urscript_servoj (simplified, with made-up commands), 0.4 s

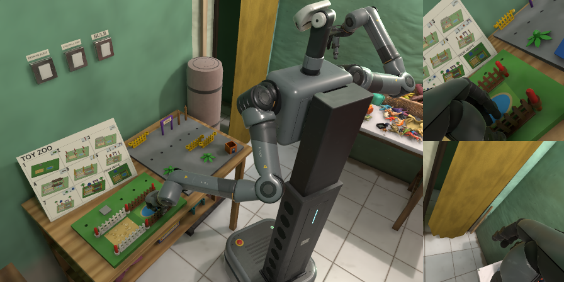R joints -28 68 66 122 -105 98 -156, 359 -451 485, 0 -1 -100, 92 -39 0, 96, tips 17 -13 122, 29 106 123, 6 107 125, -18 107 121. L joints -50 11 38 114 58 -50 -30, 143 569 63, -1 -2 -100, -94 -34 1, 19, tips 17 -29 123, 25 -65 125, 6 -64 124, -13 -40 64. Torso joints 753. Base. Camera -659 782 1107, 67 -38 -64, -47 -88 3
right: servoj([-0.4952, 1.1943, 1.1532, 2.1280, -1.8307, 1.7065, -2.7255])
right: rq_move(0)
right: set_thumb([0.017, -0.013, 0.122])
right: set_index([0.029, 0.106, 0.123])
right: set_middle([0.006, 0.107, 0.125])
right: set_ring([-0.018, 0.107, 0.121])
left: servoj([-0.8684, 0.1973, 0.6672, 1.9923, 1.0065, -0.8764, -0.5217])
left: rq_move(203)
left: set_thumb([0.017, -0.029, 0.123])
left: set_index([0.025, -0.065, 0.125])
left: set_middle([0.006, -0.064, 0.124])
left: set_ring([-0.013, -0.040, 0.064])
set_torso([0.753])
set_base([0.000, 0.000, 0.0000])

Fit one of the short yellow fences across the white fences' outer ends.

right: servoj([-0.4948, 1.1956, 1.1519, 2.1274, -1.8309, 1.7059, -2.7247])
left: servoj([-0.8878, 0.2196, 0.6929, 2.1026, 0.9784, -0.9453, -0.4134])
left: set_ring([-0.013, -0.040, 0.067])
set_base([0.000, 0.000, -0.0001])
